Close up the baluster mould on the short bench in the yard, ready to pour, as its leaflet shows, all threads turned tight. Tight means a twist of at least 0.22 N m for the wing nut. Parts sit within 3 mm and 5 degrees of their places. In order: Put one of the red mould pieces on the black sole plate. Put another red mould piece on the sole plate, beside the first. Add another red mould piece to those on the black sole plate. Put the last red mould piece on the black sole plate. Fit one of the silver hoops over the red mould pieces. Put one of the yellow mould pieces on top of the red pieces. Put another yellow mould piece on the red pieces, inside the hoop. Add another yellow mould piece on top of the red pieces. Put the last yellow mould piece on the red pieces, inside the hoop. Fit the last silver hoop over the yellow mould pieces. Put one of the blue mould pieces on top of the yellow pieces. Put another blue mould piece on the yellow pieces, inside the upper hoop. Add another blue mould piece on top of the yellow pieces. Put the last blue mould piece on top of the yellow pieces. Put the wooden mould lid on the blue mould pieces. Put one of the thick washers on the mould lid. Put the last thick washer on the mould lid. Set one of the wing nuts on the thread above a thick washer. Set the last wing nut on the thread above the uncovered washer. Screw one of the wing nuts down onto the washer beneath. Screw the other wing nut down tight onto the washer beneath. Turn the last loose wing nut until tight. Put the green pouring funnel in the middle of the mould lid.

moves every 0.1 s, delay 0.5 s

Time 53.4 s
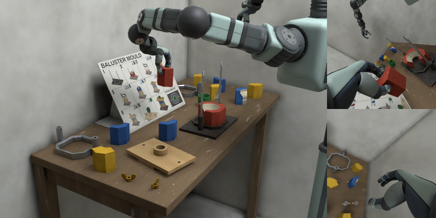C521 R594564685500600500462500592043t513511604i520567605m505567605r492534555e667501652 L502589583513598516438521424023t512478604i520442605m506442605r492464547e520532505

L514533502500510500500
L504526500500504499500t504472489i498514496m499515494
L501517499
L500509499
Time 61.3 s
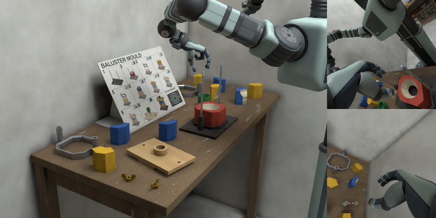C521 R594564685500600500462500592043t513511604i520567605m505567605r492534555e667501652 L535586590521598503405521476039t513486604i520435605m505435605r492466556e520522523

B502506506
B505516515
B508528526
B511539536
B514548544
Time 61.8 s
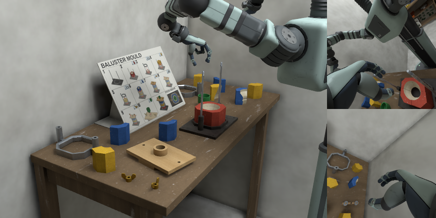C521 R594564685500600500462500592043t513511604i520567605m505567605r492534555e667501652 L535581590522598502405522476039t513486604i520435605m505435605r492466556e521520523

B516555550
B516559554
B516561556
B516560556
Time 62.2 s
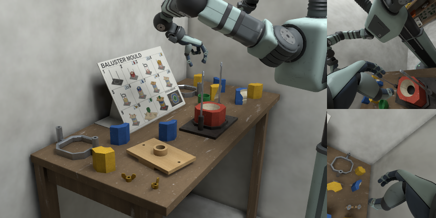C521 R587564683499600500459500591043t513511604i520567605m505567605r492534555e657501650 L531581586521598503406521474039t513486604i520435605m505435605r492466556e517520516

B516557554
B514552549
B512544541
B510535532
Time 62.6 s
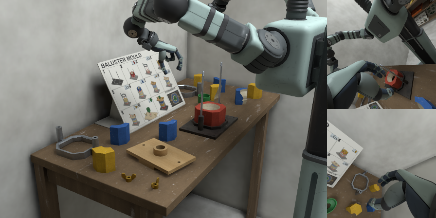C521 R549564663500600500447500585043t513511604i520567605m505567605r492534555e621501641 L507581560521598506410522461039t513486604i520435605m505435605r492466556e502520487

B508524523
B504513512
hold
hold
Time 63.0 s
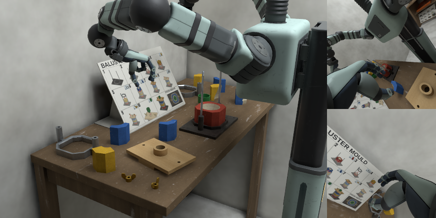C521 R505564630500600500433500574043t513511604i520567605m505567605r492534555e585501625 L482582521520598510419522446039t513486604i520435605m505435605r492466556e492520454

hold
hold
hold
hold
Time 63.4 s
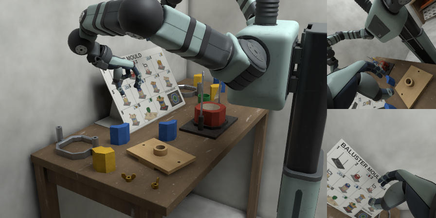C521 R489564615500600500427500569043t513511604i520567605m505567605r492534555e570501615 L474582504519597511423522440039t513486604i520435605m505435605r492466556e489520438

hold
L502499500
L501491500
L501482499
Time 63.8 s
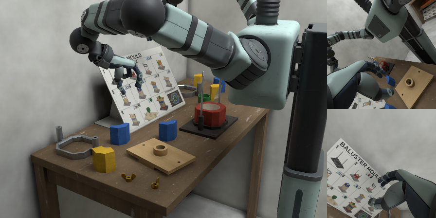C521 R490564616500600500428500569043t513511604i520567605m505567605r492534555e570501615 L475581506519598511423521440039t513486604i520435605m505435605r492466556e489520439

L501473500
L502469500
L502470500
L502476500
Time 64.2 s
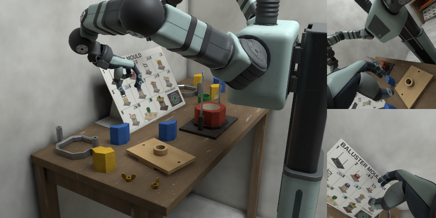C521 R490564616500600500428500569043t513511604i520567605m505567605r492534555e570501615 L474581505519598511423522440039t513486604i520435605m505435605r492466556e489520438

L501487499
L501496499
hold
hold
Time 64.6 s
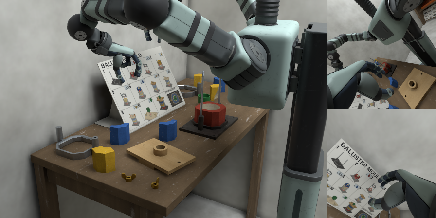C521 R490564616500600500428500569043t513511604i520567605m505567605r492534555e570501615 L474571505519598511423522440039t513486604i520435605m505435605r492466556e492516439

hold
L501502500499499500500
L500504501496497499500
L500507501493494499500
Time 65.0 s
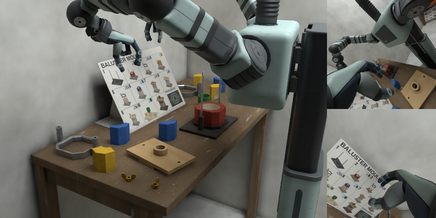C521 R490564616500600500428500569043t513511604i520567605m505567605r492534555e570501615 L474564505519598511423522440039t513486604i520435605m505435605r492466556e494512439

L499509502491492499500
L499511502489490498500
L499513502487487498500
L498515502484485498500
L497517502482483498500
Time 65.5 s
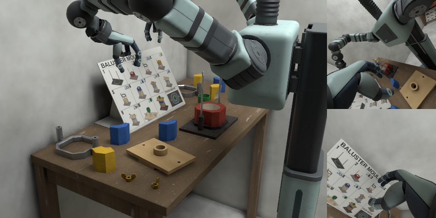C521 R490564616500600500428500569043t513511604i520567605m505567605r492534555e570501615 L474565505520598508425520437039t513486604i520435605m505435605r492466556e493512440

L497519503481480499500e497498511
L497520503480477499500
L497521503478475500500
L496524503478474500500
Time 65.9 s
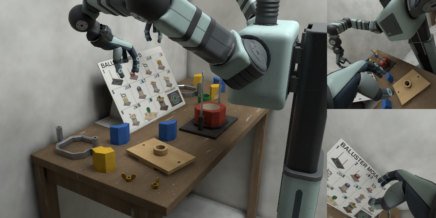C521 R490564616500600500428500569043t513511604i520567605m505567605r492534555e570501615 L473570506522597494437509423039t513486604i520435605m505435605r492466556e492513442

L495525504478472501500
L495526504478469503500e495501516
L495526503478468504500e496500517
L494527503479467506500e494502517
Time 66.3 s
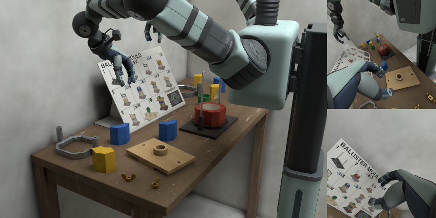C521 R490564616500600500428500569043t513511604i520567605m505567605r492534555e570501615 L472577506530592474464485408039t513486604i520435605m505435605r492466556e490513447

L492528503480465508500e494504517
L491528504482465510500
L491527504484465511500
L490526504486465513500
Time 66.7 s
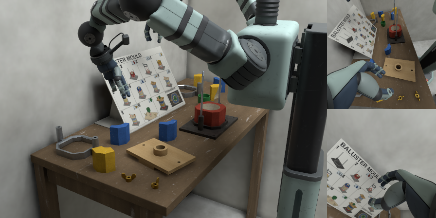C521 R490564616500600500428500569043t513511604i520567605m505567605r492534555e570501615 L470586507541582461499458409039t513486604i520435605m505435605r492466556e487514453

L488526503488465515500
L487524503491466517500
L487523504493467518500
L487521504496469519500
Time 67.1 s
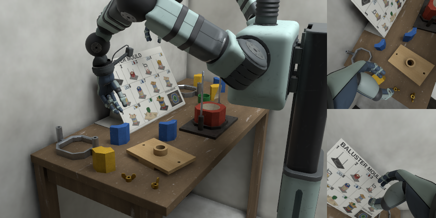C521 R490564616500600500428500569043t513511604i520567605m505567605r492534555e570501615 L466599509554575462550435442039t513486604i520435605m505435605r492466556e485515460

L487518505498470520500
L487516505501472520500
L487514506503475520500
L487512506505477519500
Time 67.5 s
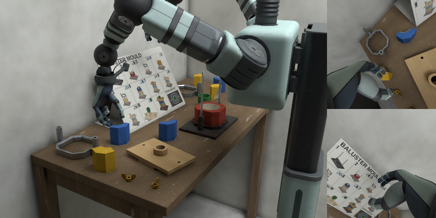C521 R490564616500600500428500569043t513511604i520567605m505567605r492534555e570501615 L460610511552582477582444487039t513486604i520435605m505435605r492466556e482519468

L489510507506479519500
L490508508508481518500
L491506508509484517500
L493504508510486516500
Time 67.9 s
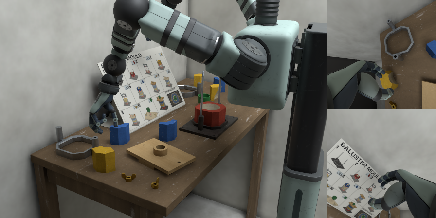C521 R490564616500600500428500569043t513511604i520567605m505567605r492534555e570501615 L454618513533594494592470526039t513486604i520435605m505435605r492466556e481522476

L494503508510487514500
L495502508509489512500
L497502507509491511500
L498502506508493509500
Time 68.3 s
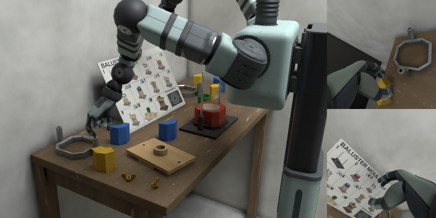C521 R490564616500600500428500569043t513511604i520567605m505567605r492534555e570501615 L448621517506599509586491550039t513486604i520435605m505435605r492466556e480526482

L498501505508494507500
L499501505507496506500
L500501504505497505500
L501500502503498503500
